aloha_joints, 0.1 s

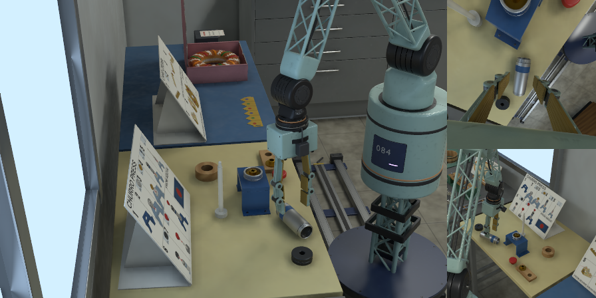R joints 5 37 119 12 23 -83, 697 -33 927, 4 8 -100, -92 40 0, 71. Torso joints 152. Base. Camera 2008 784 1993, -67 -55 -50, -63 78 -2
[0.092, 0.640, 2.079, 0.214, 0.402, -1.448, 0.40, 0.152, 0.000, 0.000, 0.000]

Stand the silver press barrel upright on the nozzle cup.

[0.091, 0.666, 2.082, 0.229, 0.374, -1.454, 0.40, 0.152, 0.000, 0.000, 0.000]
